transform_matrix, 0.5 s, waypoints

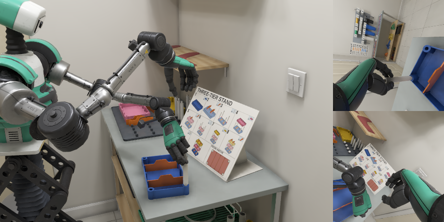R 553 -176 398, 12 11 -99, 75 64 16, 29, tips 15 25 124, 21 69 125, 4 69 125, -12 70 122, -28 72 109. L 561 -180 141, 51 -13 -85, 24 97 0, 11, tips 15 -33 124, 24 -57 125, 6 -60 125, -10 -42 57, -22 -42 52. Base. Camera 380 -1168 694, 12 93 -34, 99 -14 -4
right matrix: -0.650 0.751 0.120 0.553 0.760 0.641 0.105 -0.176 0.002 0.160 -0.987 0.398; gripper: 0.029; thumb: 0.015 0.025 0.124; index: 0.021 0.069 0.125; middle: 0.004 0.069 0.125; ring: -0.012 0.070 0.122; little: -0.028 0.072 0.109
left matrix: -0.828 0.243 0.506 0.561 0.208 0.970 -0.127 -0.180 -0.522 0.000 -0.853 0.141; gripper: 0.011; thumb: 0.015 -0.033 0.124; index: 0.024 -0.057 0.125; middle: 0.006 -0.060 0.125; ring: -0.010 -0.042 0.057; little: -0.022 -0.042 0.052
base: 0.000 0.000 0.000

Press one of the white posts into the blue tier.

right matrix: -0.647 0.753 0.118 0.553 0.762 0.639 0.101 -0.176 0.000 0.156 -0.988 0.398; gripper: 0.030; index: 0.021 0.069 0.126; little: -0.027 0.072 0.109
left matrix: -0.828 0.243 0.505 0.561 0.208 0.970 -0.127 -0.180 -0.521 0.000 -0.854 0.127; gripper: 0.000; thumb: 0.017 -0.052 0.118; index: 0.022 -0.049 0.122; middle: 0.005 -0.050 0.121; ring: -0.010 -0.043 0.056; little: -0.021 -0.042 0.052
base: 0.000 0.000 -0.001
